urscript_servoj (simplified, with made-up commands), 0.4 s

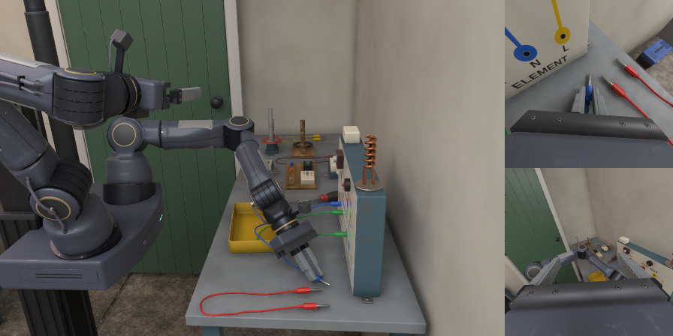R joints -7 -17 -28 109 56 87 86, 329 -205 486, 32 94 -13, 94 -33 -12, 110. L joints 9 90 56 78 60 -40 45, 611 -136 16, 50 -46 -73, -67 -74 0, 13. Torso joints 543. Base. Camera 574 -1003 625, -11 93 -36, 99 9 -5
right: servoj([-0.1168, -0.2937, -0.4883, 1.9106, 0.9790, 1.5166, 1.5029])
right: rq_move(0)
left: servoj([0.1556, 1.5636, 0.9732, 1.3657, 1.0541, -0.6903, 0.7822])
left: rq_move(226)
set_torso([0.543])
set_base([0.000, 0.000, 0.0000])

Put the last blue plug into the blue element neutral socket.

right: servoj([-0.1160, -0.2934, -0.4918, 1.9168, 0.9785, 1.5165, 1.4950])
left: servoj([0.1491, 1.5138, 1.0275, 1.3996, 1.0917, -0.7656, 0.7866])
left: rq_move(239)
set_torso([0.545])
